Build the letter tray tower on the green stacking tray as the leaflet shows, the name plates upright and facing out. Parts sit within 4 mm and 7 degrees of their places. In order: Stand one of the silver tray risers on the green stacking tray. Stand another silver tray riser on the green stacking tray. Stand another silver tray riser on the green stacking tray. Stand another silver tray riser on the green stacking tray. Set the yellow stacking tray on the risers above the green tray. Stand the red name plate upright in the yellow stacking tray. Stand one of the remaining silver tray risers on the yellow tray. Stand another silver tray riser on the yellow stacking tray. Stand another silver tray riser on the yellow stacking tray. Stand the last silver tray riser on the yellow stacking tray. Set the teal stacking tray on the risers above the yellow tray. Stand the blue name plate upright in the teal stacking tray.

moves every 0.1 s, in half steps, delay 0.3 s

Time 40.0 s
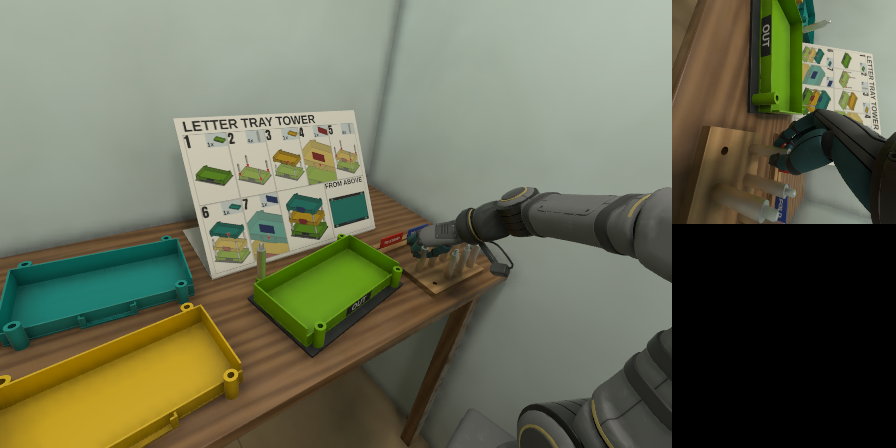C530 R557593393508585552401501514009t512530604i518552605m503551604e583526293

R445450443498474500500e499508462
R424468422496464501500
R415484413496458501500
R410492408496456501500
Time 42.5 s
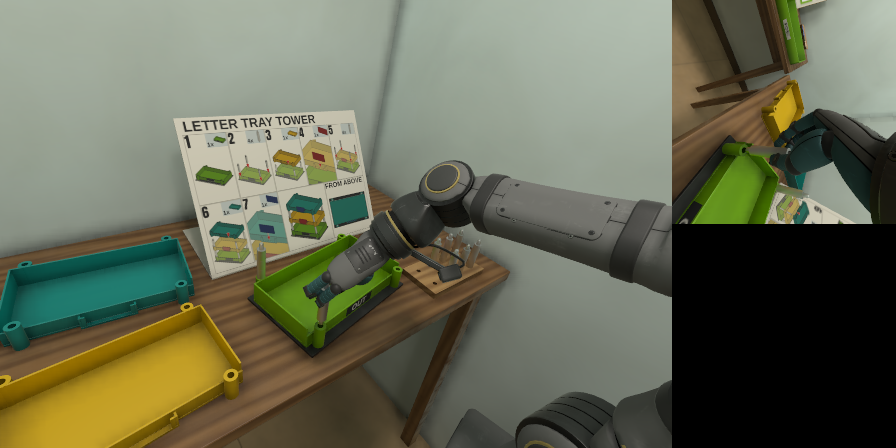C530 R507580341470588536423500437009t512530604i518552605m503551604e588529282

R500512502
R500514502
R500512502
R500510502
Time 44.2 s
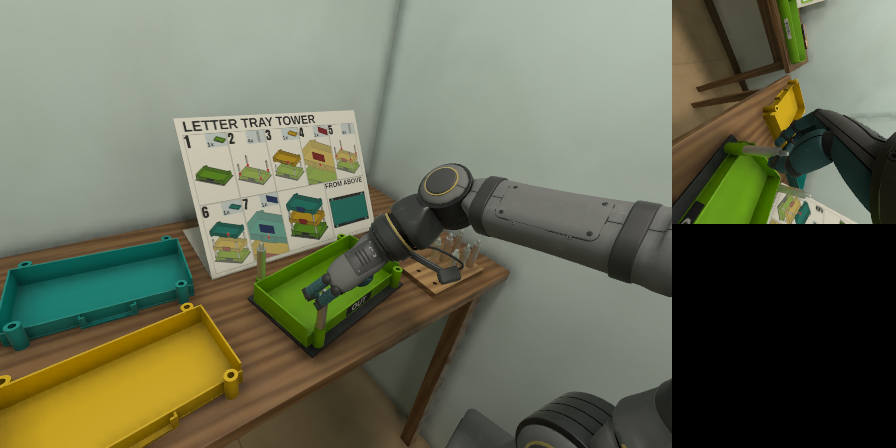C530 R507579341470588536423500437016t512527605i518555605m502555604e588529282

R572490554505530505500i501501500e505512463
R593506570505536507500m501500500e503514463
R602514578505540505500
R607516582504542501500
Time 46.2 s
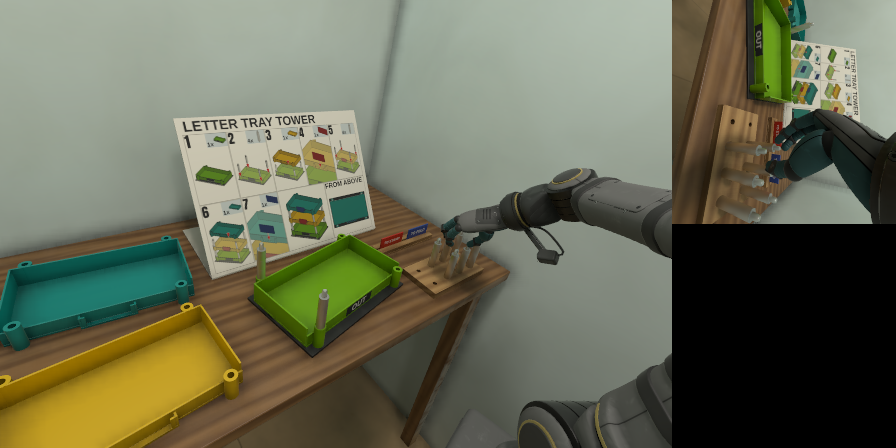C530 R572582390510585552402500519024t512521605i520558605m505557605e584528287

R498514502
R498528500
R498544500
R500550500
R500548502
R500536502
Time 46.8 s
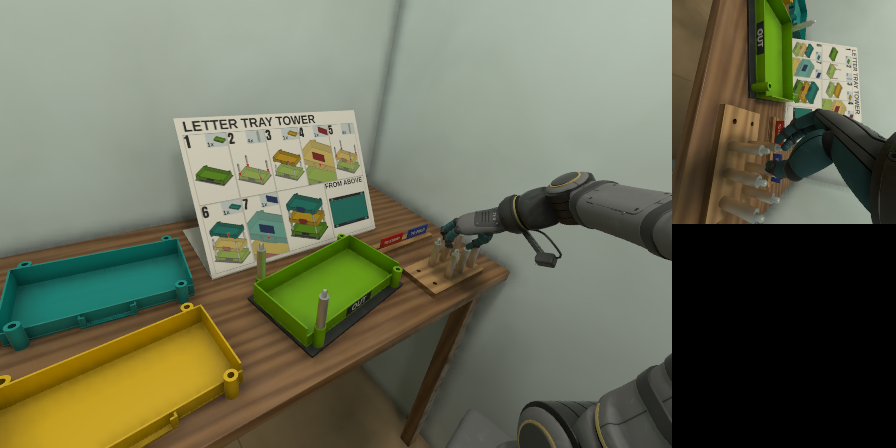C530 R572583390510585552402500520024t512521605i520558605m505557605e584528287

R500522502
hold
hold
hold
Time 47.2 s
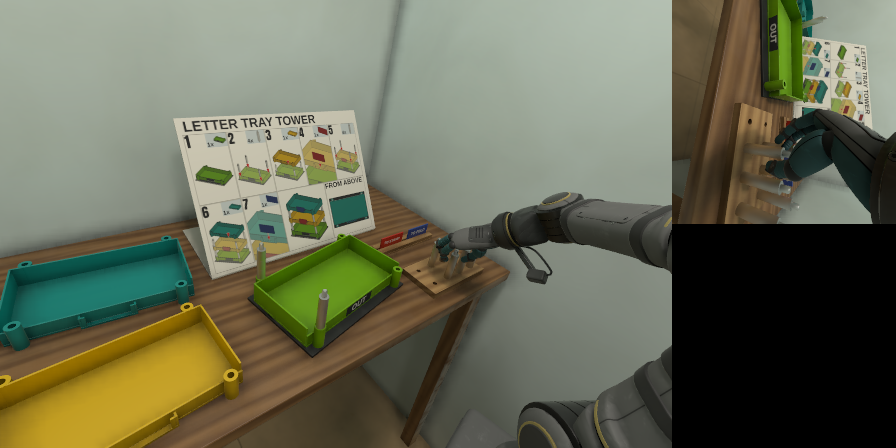C530 R572592390510585552402500520024t512521605i520558605m505557605e584527289

Rt501505500i498498500m499497500
Ri499496500m499495499
Rt500506500
Rt501506499i500495499m499495498
Rt501506499i500495498m499496498
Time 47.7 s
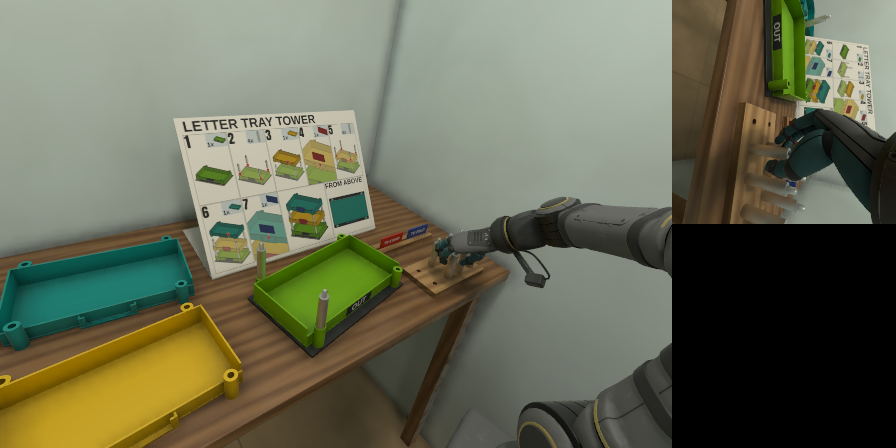C530 R572594390510585552402500520021t513523605i519557605m505556605e584527289

Rt501506499i499495499m499496499
Rt500507499m499496499
Rt500507498
Rt499508498i500495499m500496499
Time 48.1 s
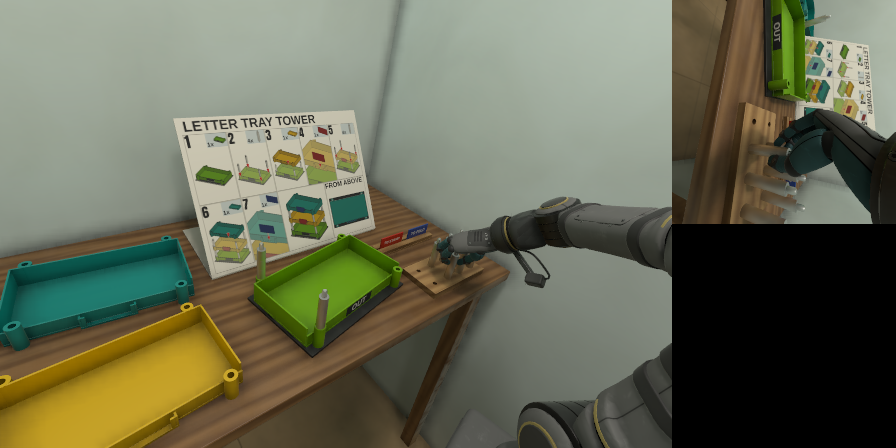C530 R572594390510585552402500520011t513528604i519552604m504551603e584527289

Rt499508498i500495498m500496498
Rt499508498
hold
hold
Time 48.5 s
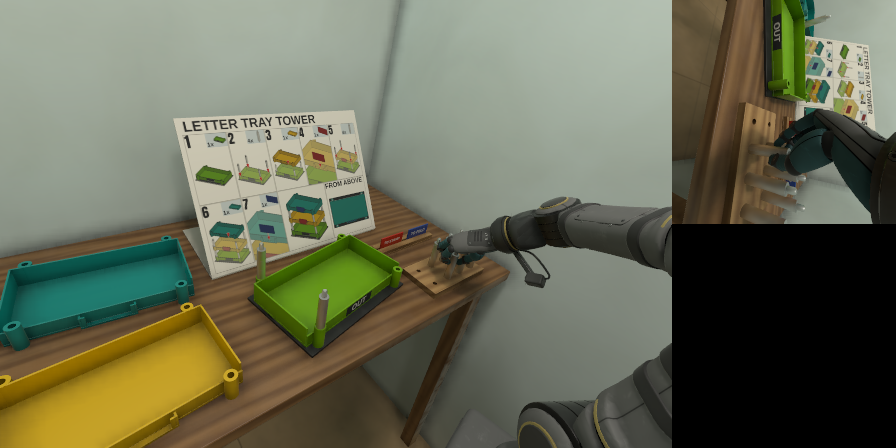C530 R572594390510585552402500520009t513529605i518551605m503550604e584527289

R498482500
R498466500
R492448503
R483444507
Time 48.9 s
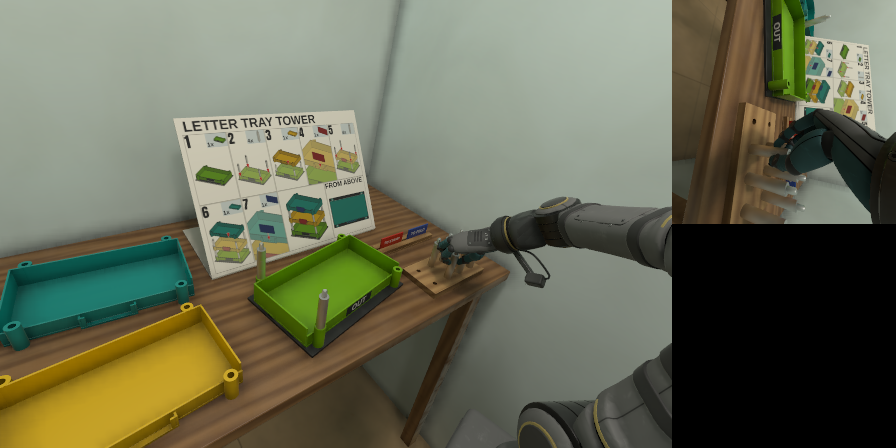C530 R572594390510585552402500520009t512529605i518551604m502550603e584527289

R454446515498498500500
R423458523498496500500
R393472531496494501500
R382480535496494501500
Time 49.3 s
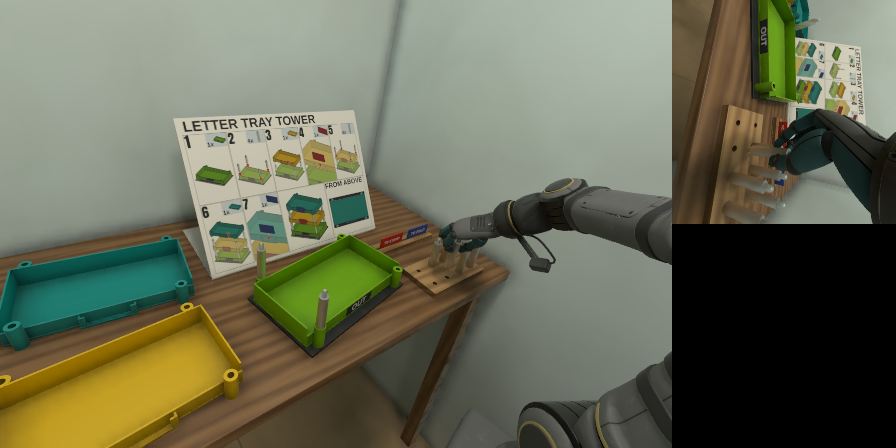C530 R570585390510585552402500520008t512529605i518550604m502550603e584528287

R374484536496492501500
R374486536496492501500
R374488536496492503500
R374488536496492503500
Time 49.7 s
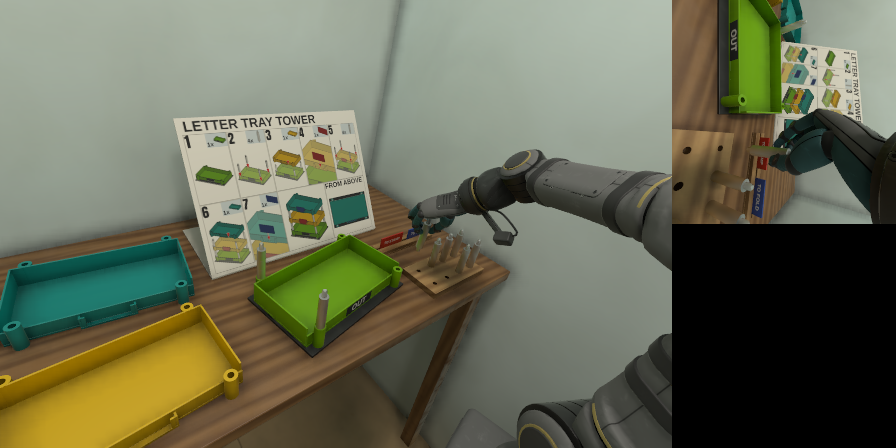C530 R552580395509586550401501517008t512529605i518550604m502550603e583527292

R378490536498492502500
R385496533498494500500
R413508525498494500500
R442518516
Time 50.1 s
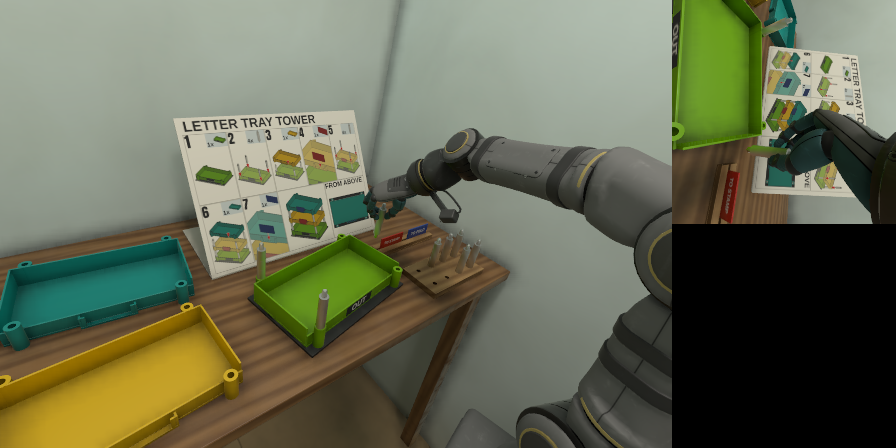C530 R533578401507588548401501513008t512529605i518550604m502550603e580526303

R473516510500498502500
hold
hold
hold
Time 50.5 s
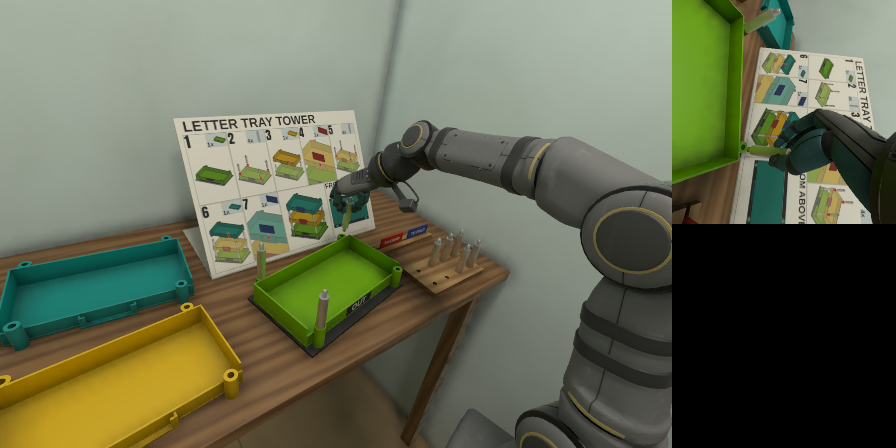C530 R515579405505588547400501509008t512529605i518550604m502550603e575528314

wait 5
R502500500498500498500
R502502500497500494500
R502504500495500493500
R500504500
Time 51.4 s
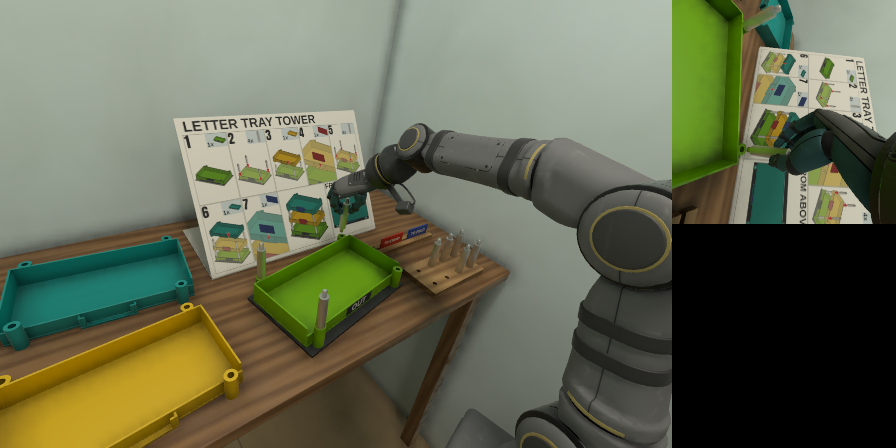C530 R515580406504588547400500509008t512529605i518550604m502550603e575528315

R500504500
R500506500
R500508500
R500510500
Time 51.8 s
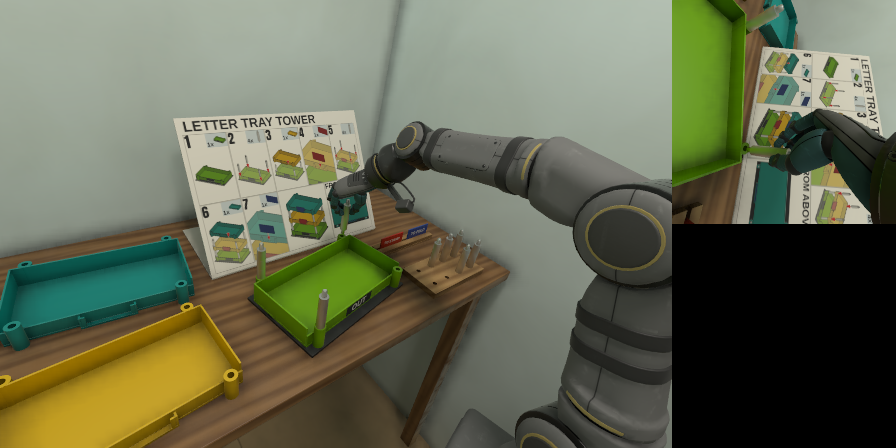C530 R515580405507589545400504509008t512529605i518550604m502550603e574529316

R500510500
R500512500
R500512502
R500514502
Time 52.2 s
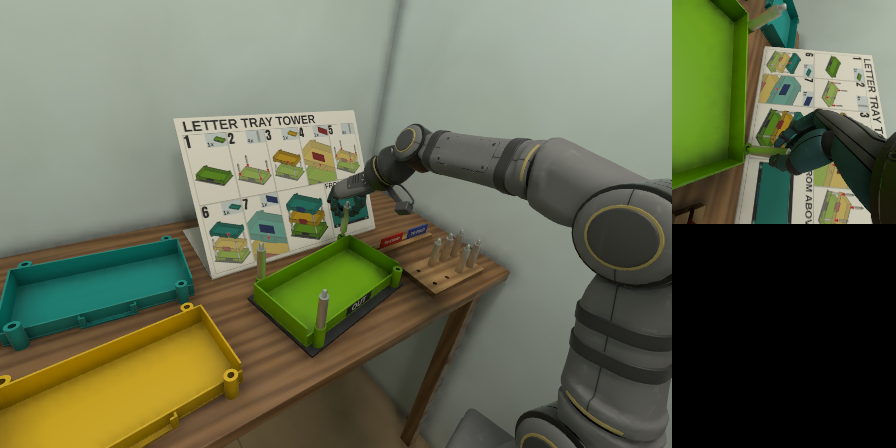C530 R515581405508589545400504509008t512529605i518550604m502550603e574529316

R500510500
R500506500
hold
hold
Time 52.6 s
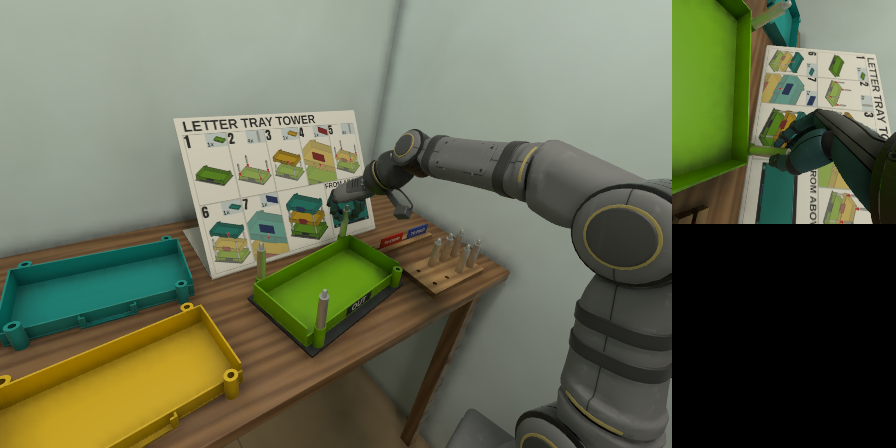C530 R515584405507589545400504509008t512529605i518550604m502550603e574529316

Rt500504499i500498499m500498499
Rt500501500i500499500m500499500
Rt500499500i500501500m500501500
R500494502t500498500i500502500m500502500
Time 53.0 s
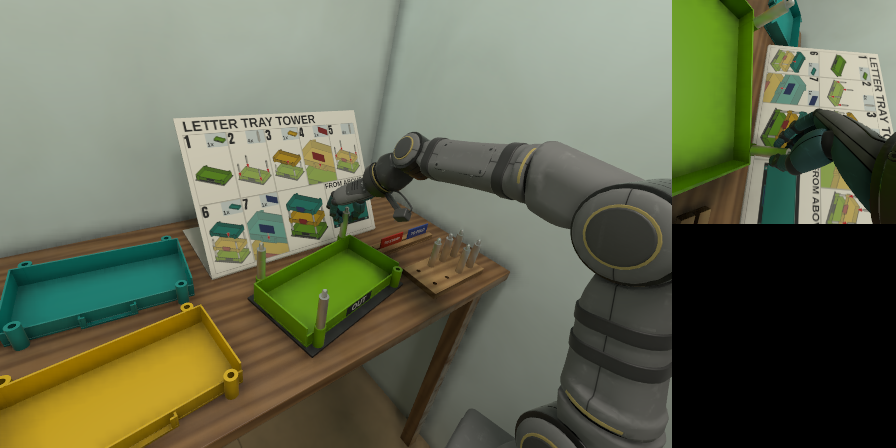C530 R515585405507589545400504509008t512529605i518550604m502550603e574529316

R500478502t500498500i500503500m500503500
R500458500t500497500i500503500m500503500
R500438500t500493500i500505501m501506501
R504428499i501504501m502505502
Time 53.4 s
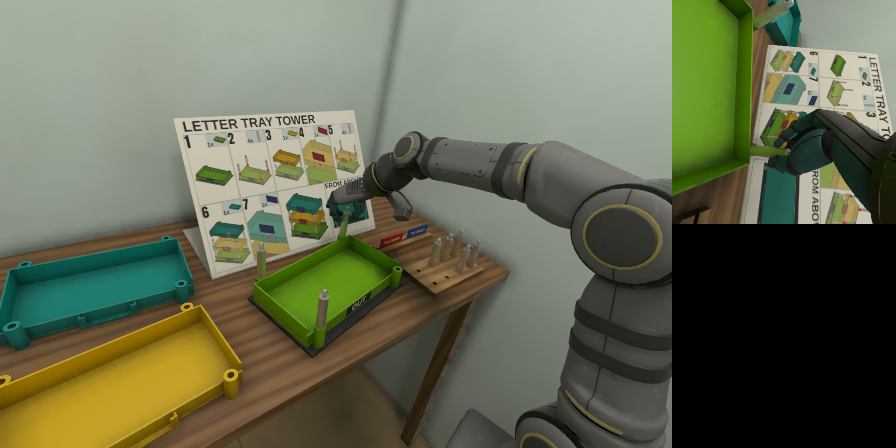C530 R515584405507589545400504509012t512527605i519552604m502551603e574529316

R520442499502502502500t501496500i501502501m502503502
R542464494507506503500t501499499i501501500m502501501
R573490489511510505500
R601508486515514506500
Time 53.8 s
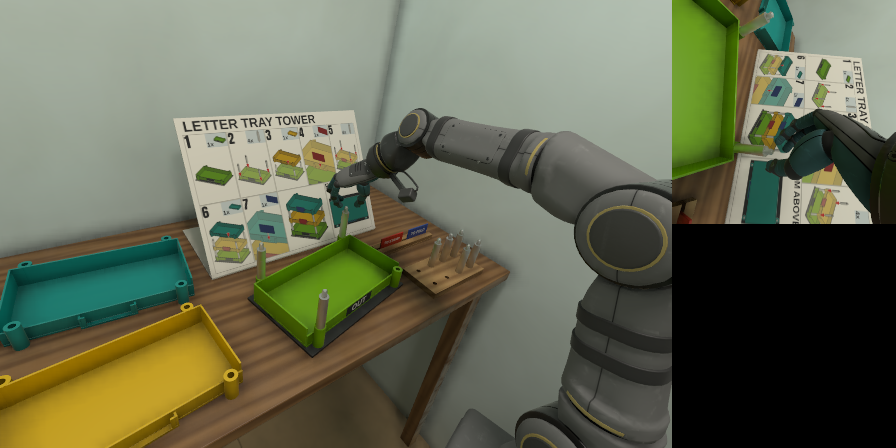C530 R516574405507589545400504509023t512521605i519557605m503557604e574528315

R617518485515516504500
R623524484510516503500
R623524484506516501500
R623526484502516500500
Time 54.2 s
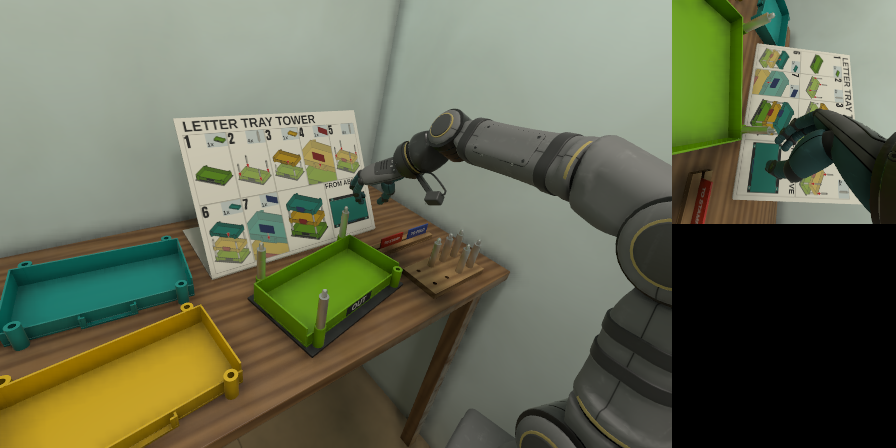C530 R529572403508586551401500515024t513521604i520557605m505557605e578527307

R619526485498516498500
R607530487495514497500e501502478
R581532490495510497500
R552534495495508497500
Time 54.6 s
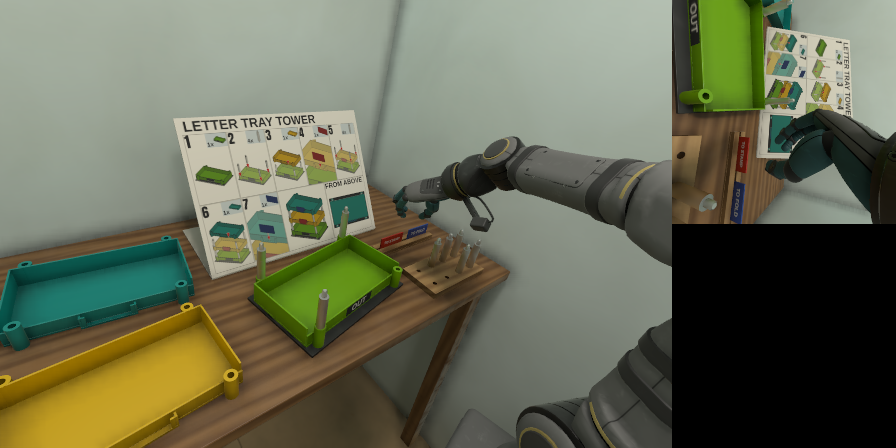C530 R551576401512584554403498525024t513521604i520557605m505557605e582526296

R524524499498504498500
R508512501
hold
hold
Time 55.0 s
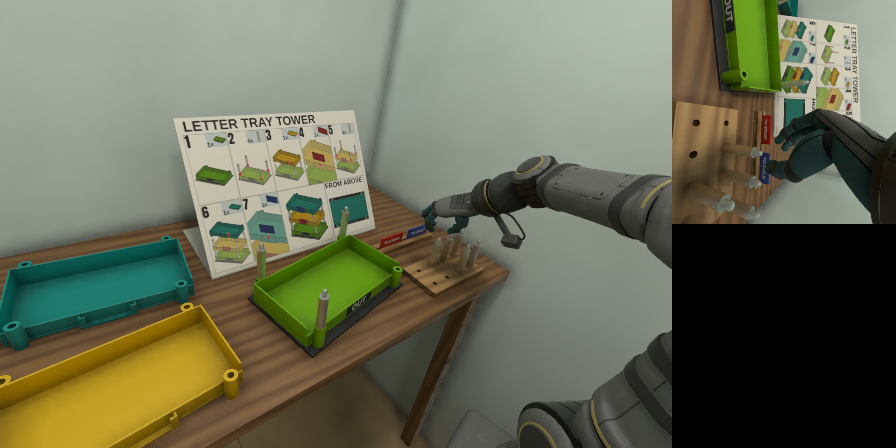C530 R565582399516585551405499531024t513521604i520557605m505557605e583527292

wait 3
R498500502
hold
hold
R498512500
R498528500
R500544500
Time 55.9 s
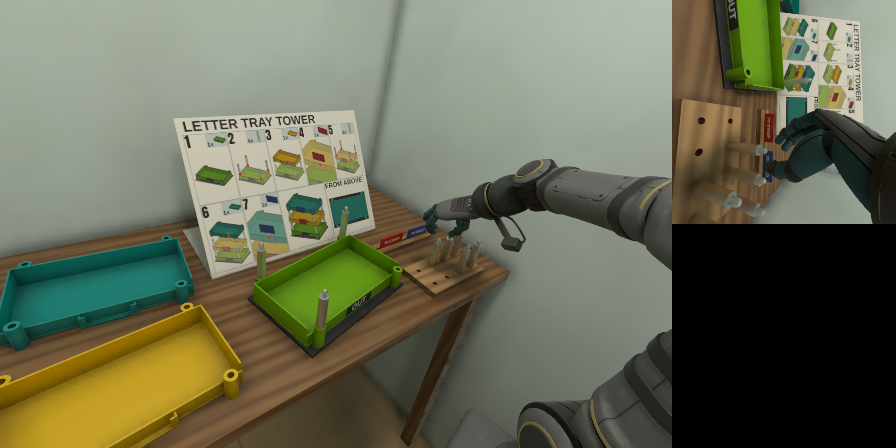C530 R565582399516585551405500531024t513521604i520557605m505557605e583527293

R500552500
R500548500
R498536500
R500520500
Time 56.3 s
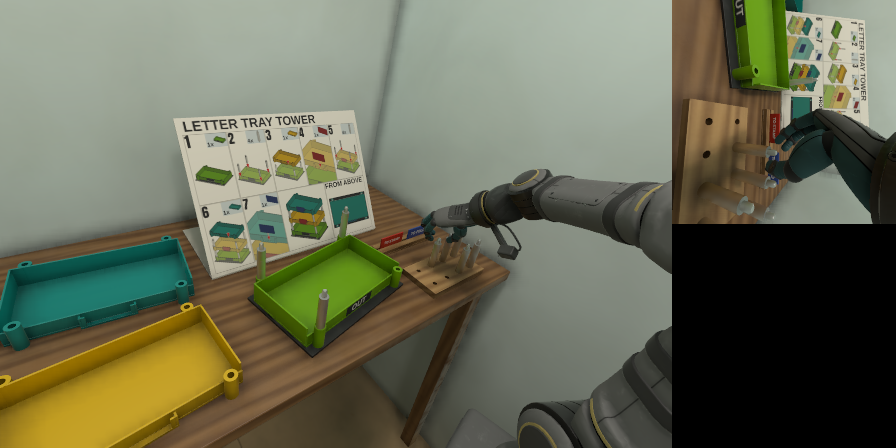C530 R565587399516585551405500531024t513521604i520557605m505557605e583527293

hold
hold
R498500502
hold
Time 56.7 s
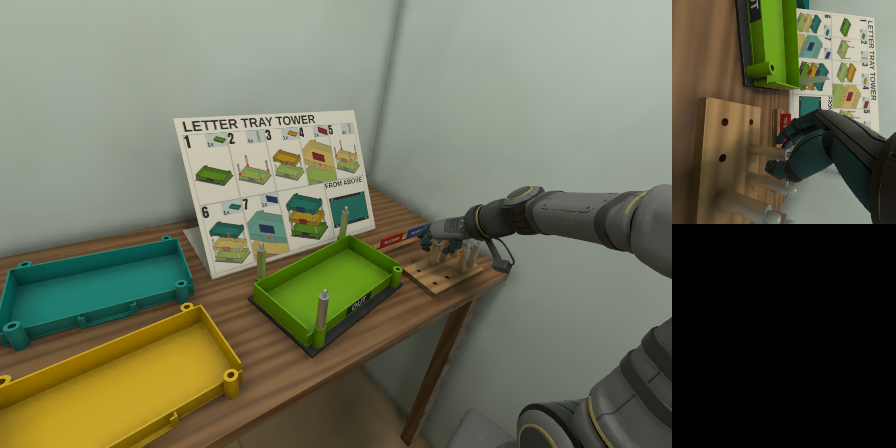C530 R565593399516585551405500531024t513521604i520557605m505557605e583526295

Rt500504500i498498500m499497500
Ri499497500m499495499
Rm499495498
Rt500504500i500496499m499495498
Rt500505500i500496499m499496498
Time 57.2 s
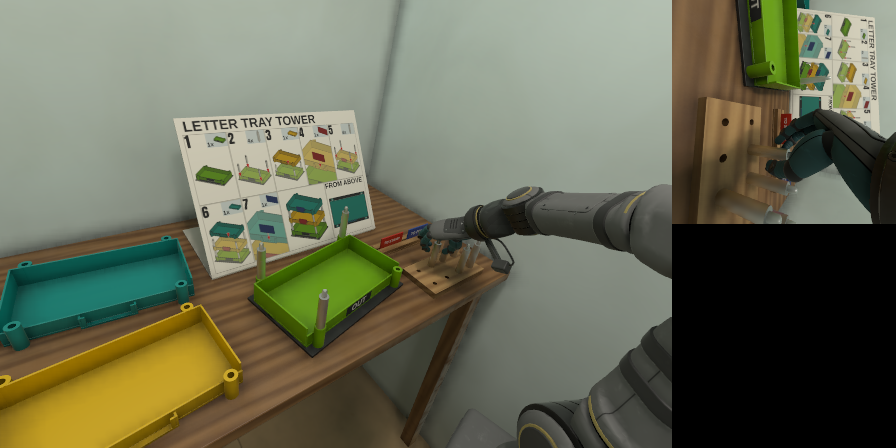C530 R565593399516585551405500531021t513522604i519557605m504556605e583526296

Ri500496499m500496499
Rt500505500i500497500m500496499
Rt500506499i500497499
Rt500507498i499497499
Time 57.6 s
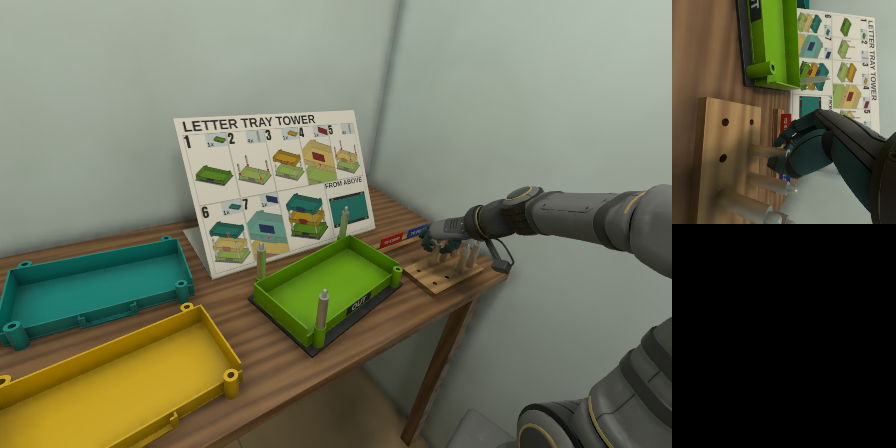C530 R565593399516585551405500531012t513527604i519552604m503551603e583526296

Rt499508498i499496499
Rt499508498i499497500
Rt499508498
hold
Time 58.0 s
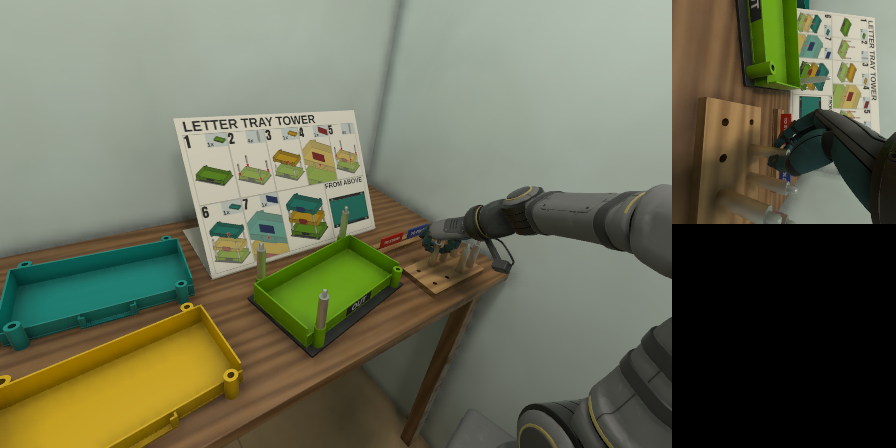C530 R565593399516585551405500531009t513528605i518550604m503550603e583526296

hold
R500488502
R498472500
R496458499
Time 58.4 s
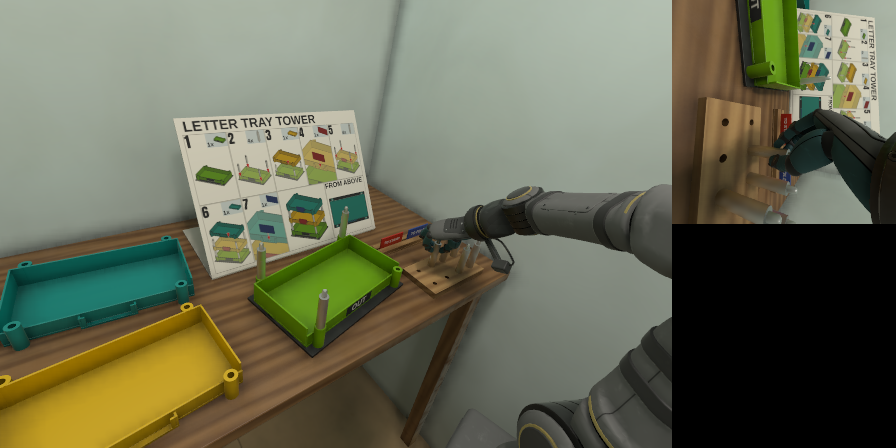C530 R565593399516585551405500531009t512529605i518550605m503550604e583526296

R491454493498498498500
R473456480496492501500
R452460464494488501500
R432462447494482501500
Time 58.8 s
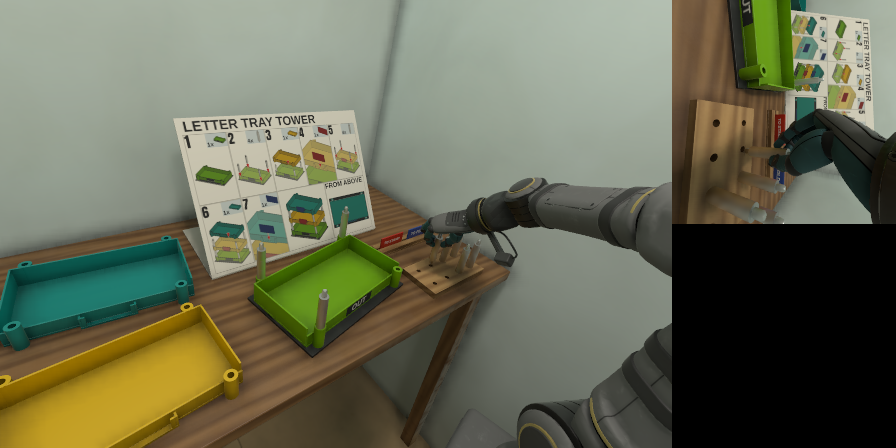C530 R565589398516585551405500531009t512529605i518550605m503550604e583527294

R422464438492480501500
R420470437492478501500
R425480442492480501500
R443496458494486501500
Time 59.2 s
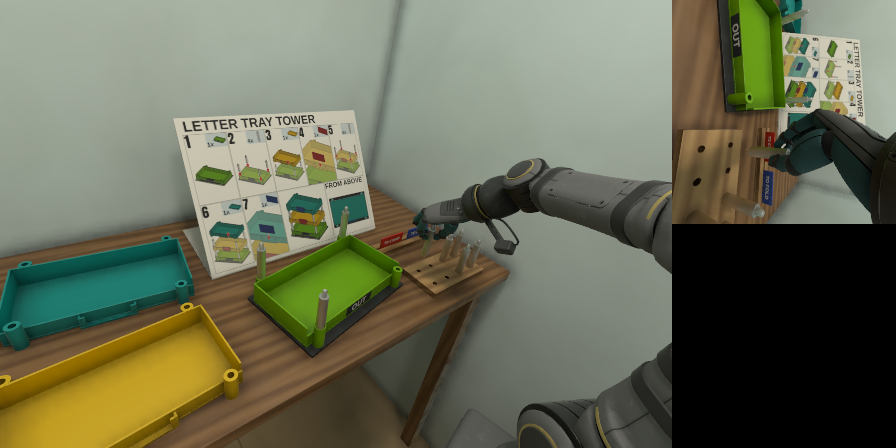C530 R556581392512586549403500524009t512529605i518550605m503550604e583527289

R462508473496490501500
R482510486
hold
hold
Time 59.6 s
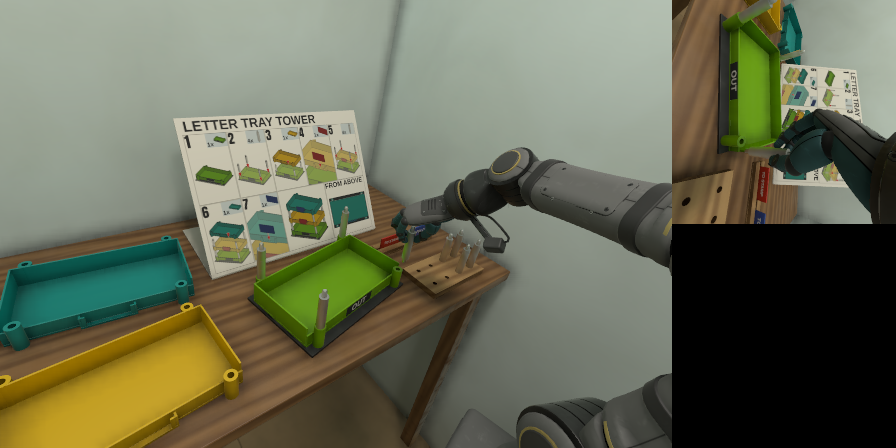C530 R544579382507588547401501513009t512529605i518550605m503550604e584528284

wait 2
R499502504
R497506505
R497508505
R498510502
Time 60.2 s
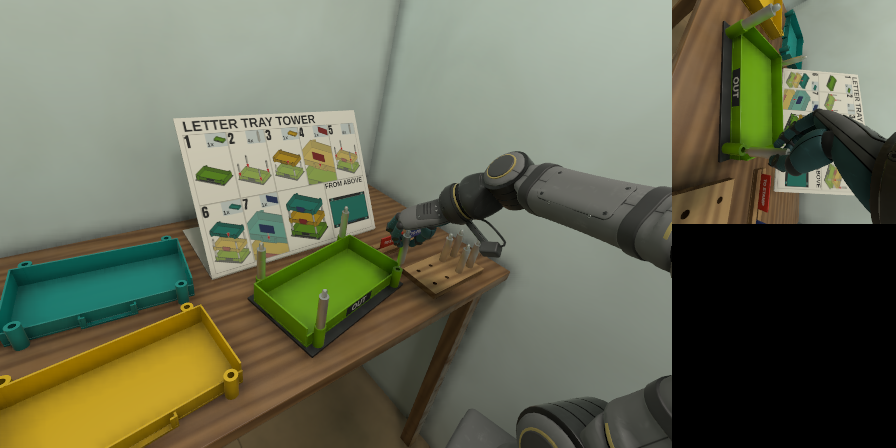C530 R542580380506588546401501511009t512529605i518550605m503550604e585529283

R500510500
R500510500
R498512502
R498514502
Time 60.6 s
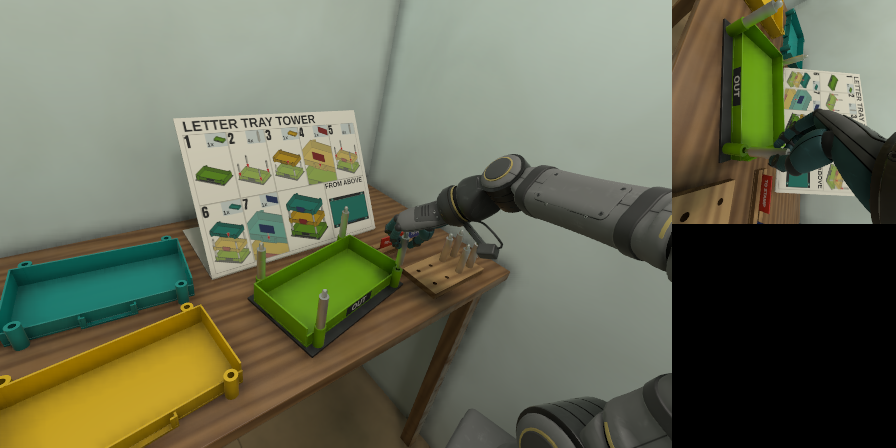C530 R542581381506588546401501511009t512529605i518550605m503550604e585528284

R500514502
R500512500
hold
hold
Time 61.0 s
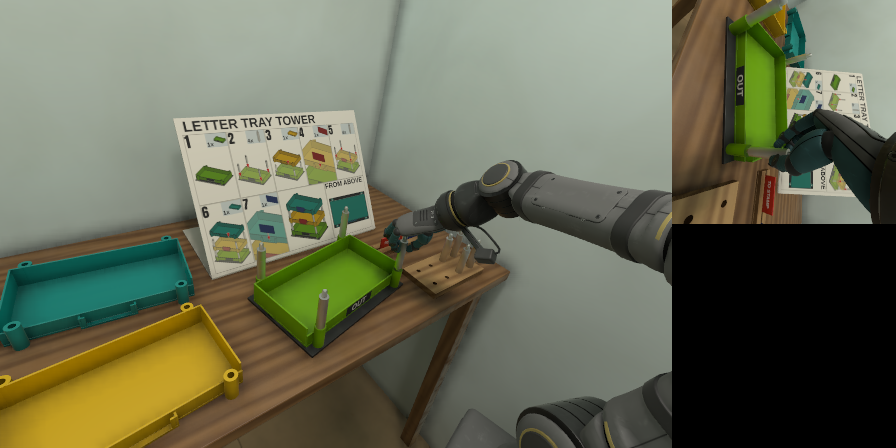C530 R542583381506588546401501511009t512529605i518550605m503550604e585528284

R500500502
hold
hold
hold
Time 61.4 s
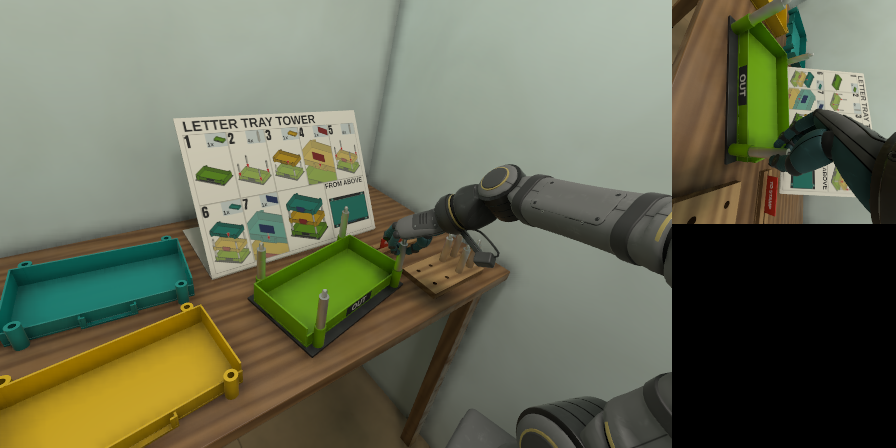C530 R542584381506588546401501512009t512529605i518550605m503550604e585528284

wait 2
Rt500506499i500498500m500497499
Rt500502500i500499500m500499500
Rt500499500i500501500m500501500
R498500502m500501500
Rt500498500i500502500m500502500
Rt500498500i500503500m500503500
Rt500493499i500506500m500506500
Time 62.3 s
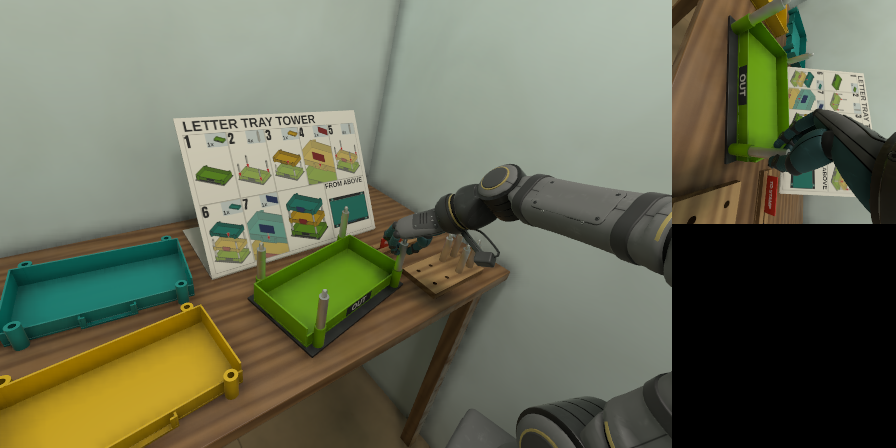C530 R542584381506588546401501512011t512527605i518551605m503551604e585528284

Ri501506500m501506500
Rm502504501
Rt501498500i502502500
hold
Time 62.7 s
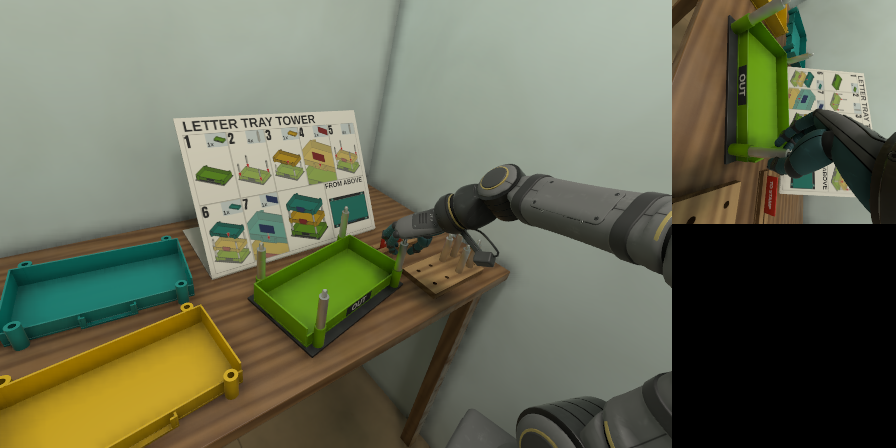C530 R542584381506588546401501512019t512524605i518555605m503556604e585528284

R500498502
R500494502m501500500
R500476502
R500454500
R500434500
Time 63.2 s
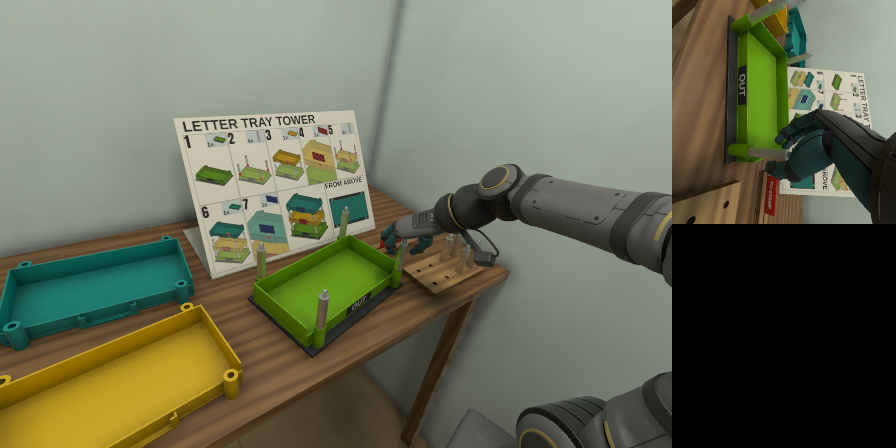C530 R542584381506588546401501511025t513520604i520558605m505558605e585528284

R496430499498500502500
R474446490495504507500
R449468479492508513500
R418492463487512520500
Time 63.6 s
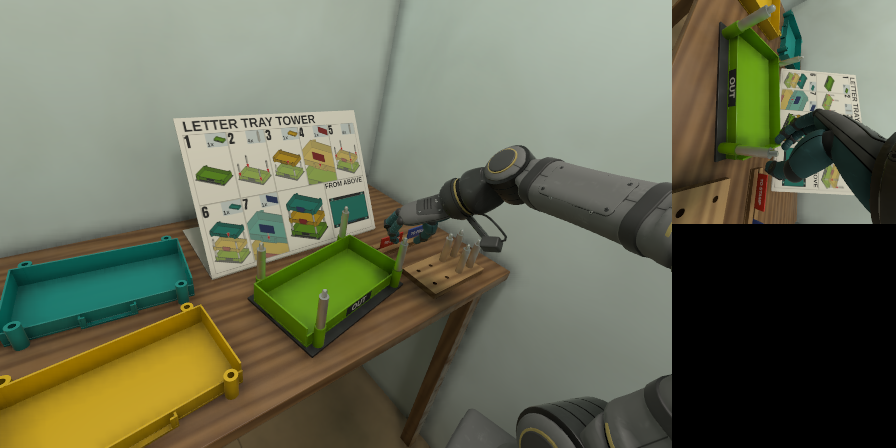C530 R542576381506588546401501512025t513520604i520558605m506558605e585529283

R396508454484516527500
R385516448482518529500
R381520444480518531500
R381520444480518531500e489500495
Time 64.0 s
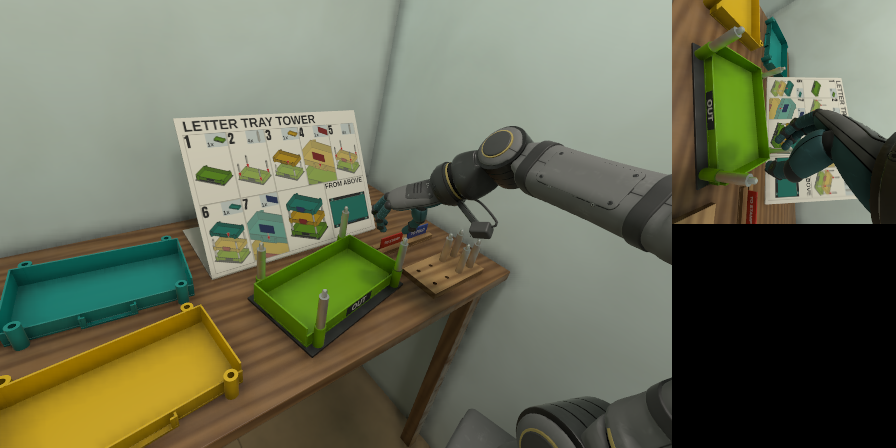C530 R535570377502591542401495516025t513520604i520558605m506558605e585529282

R381520444480518529500
R381520446480518527500
R381522446477518525500
R379520447472518518500
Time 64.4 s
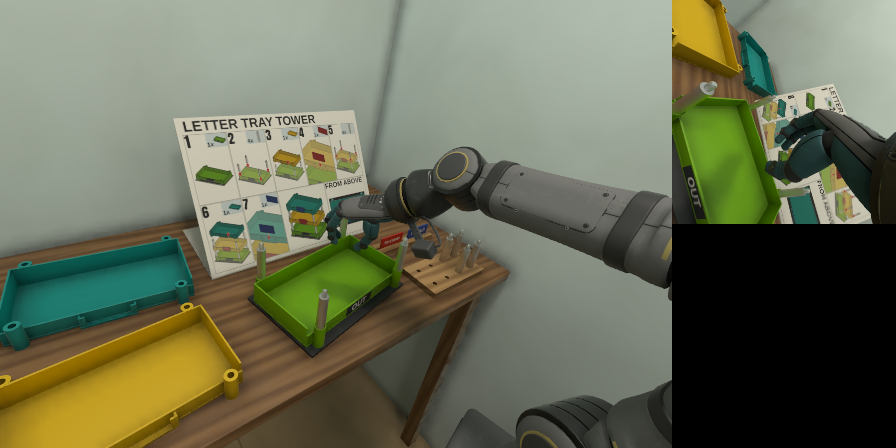C530 R511574366488594531407479530025t513520604i520558605m506558605e584529281

R381520448467518511500
R397518456466514503500
R414514466469512498500
R427516472471510494500e475494582
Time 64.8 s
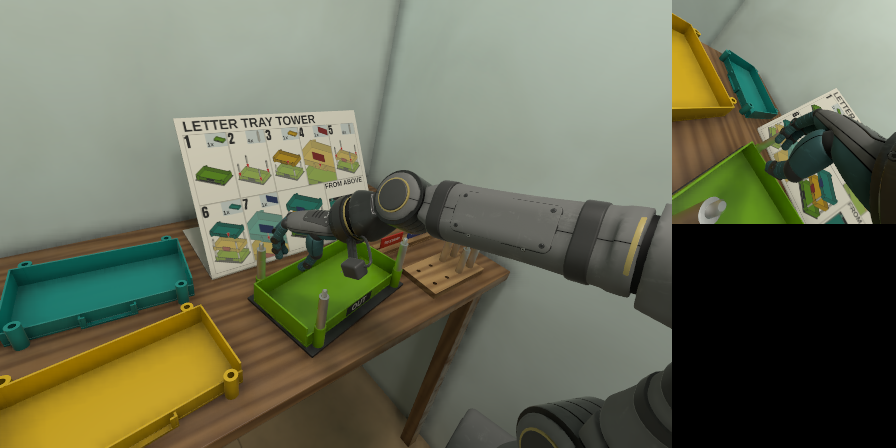C530 R490578355479596518414473544025t513520604i520558605m506558605e580528283

R435512473473508492500e496496624
R442502476475508495500e510506656
R447498481478508499500e500518641
R448500487482510499500
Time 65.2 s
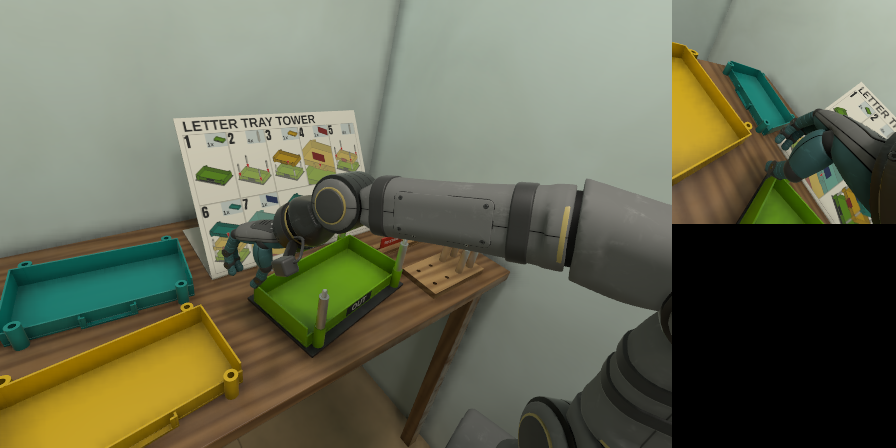C530 R475582348483598501417485554025t513520604i520558605m506558605e573527293

R449506485481508497500
R443510480477508495500
R423514469467512493500
R399520460458514488500
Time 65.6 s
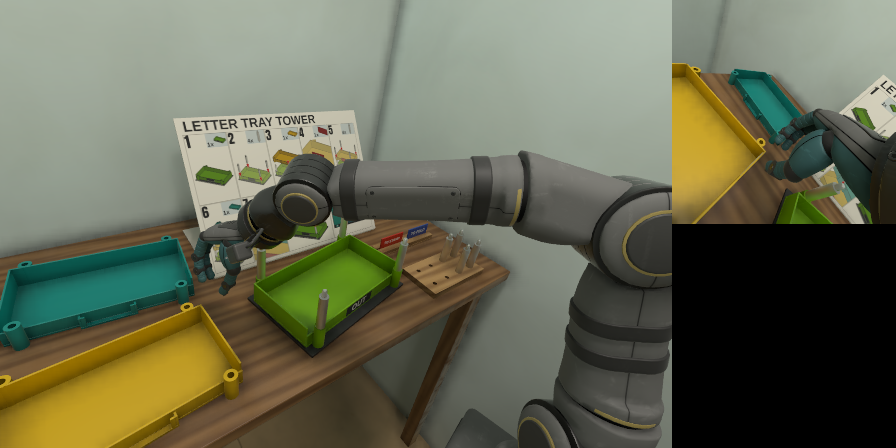C530 R465582344485598489420494560025t513520604i520558605m506558605e572529317

R386526454454516486500
R394532455456516488500
R422536465467512493500
R452534477479508495500
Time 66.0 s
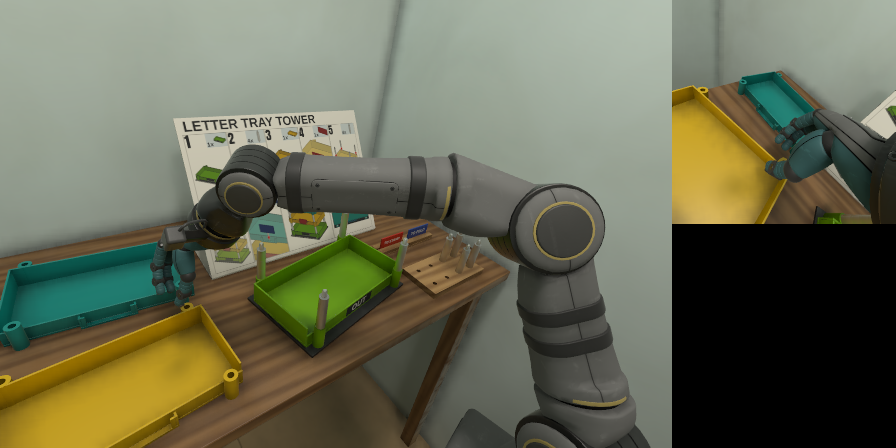C530 R451584337489595469425512565025t513520604i520558605m506558605e559537328

R478520491
hold
hold
hold
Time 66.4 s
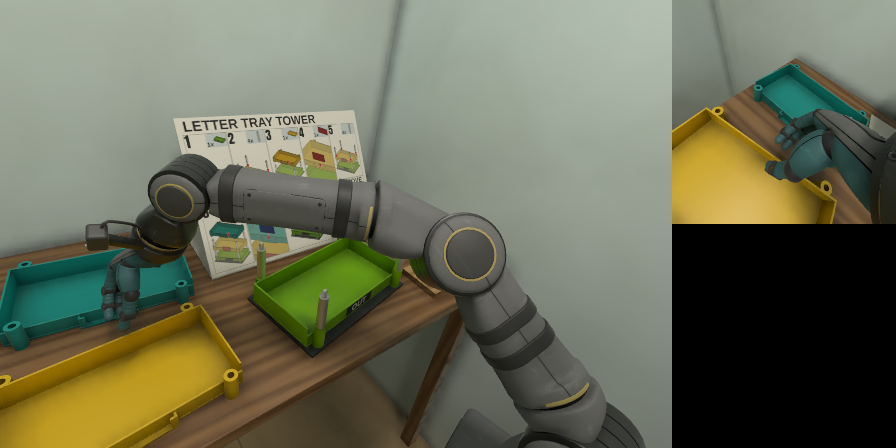C530 R438590331492588452430529566025t513520604i520558605m506558605e541550330

hold
hold
hold
R502496502
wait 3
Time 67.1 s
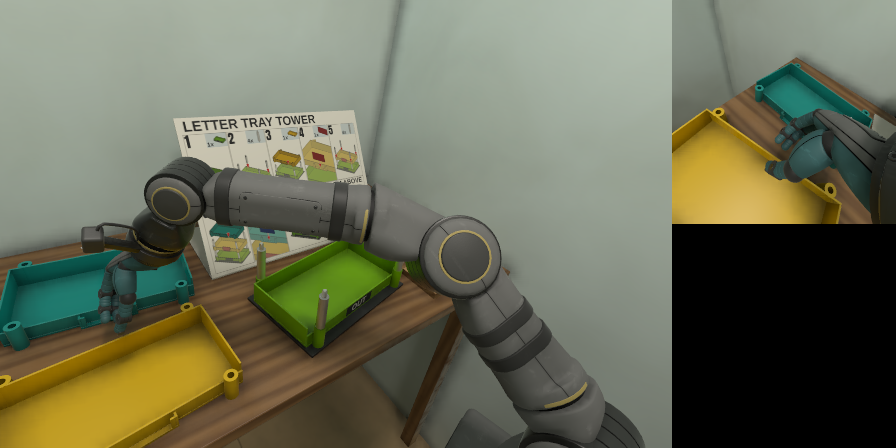C530 R438591330492587452431529566025t513520604i520558605m506558605e540551330

R498514498
R493530497
R489548494
R486556490
R488552490
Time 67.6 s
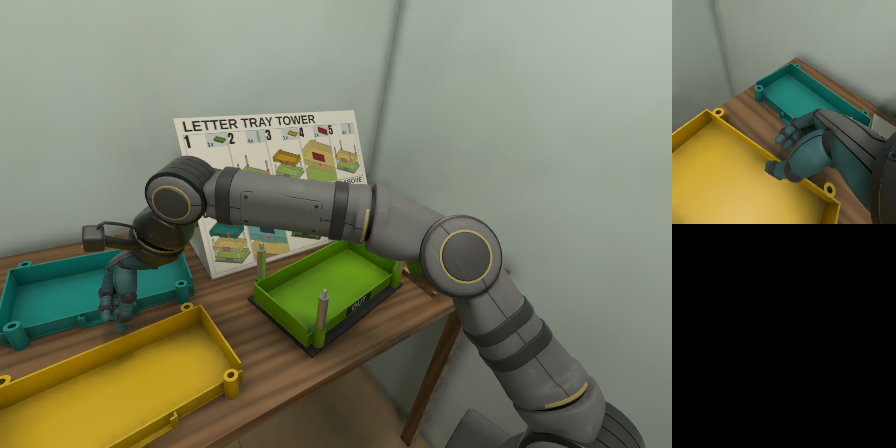C530 R438591330491587452431529566025t513520604i520558605m506558605e540551330

R493542493
R495522497
Re499508508
hold
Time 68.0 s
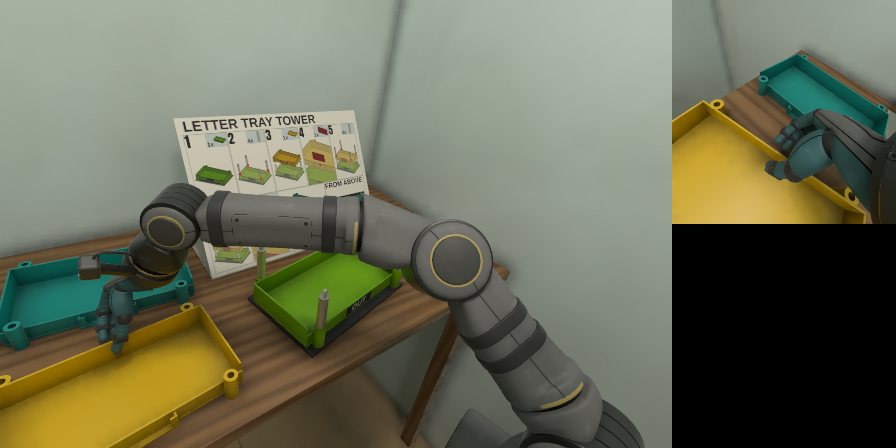C530 R435600329492587452431529566025t513520604i520558605m506558605e538553331

hold
hold
Rt500506500i498495500m498494500
Rt500512499i498492499m498491498
